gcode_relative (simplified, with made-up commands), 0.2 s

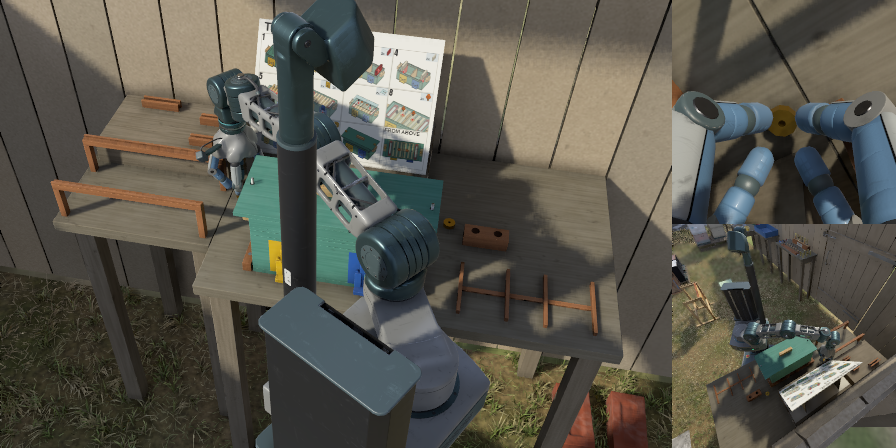R 255 657 48, 1 -3 -100, 70 71 -2, 32, tips 0 -25 158, 25 0 157, 0 26 158, -25 0 158. Base. Camera -606 -364 1223, 54 46 -70, 66 -75 2

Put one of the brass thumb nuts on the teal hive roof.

G91 G1 X0.9 Y-1.5 Z-9.7 A-0.8 B-0.6 C0.0 S31.6
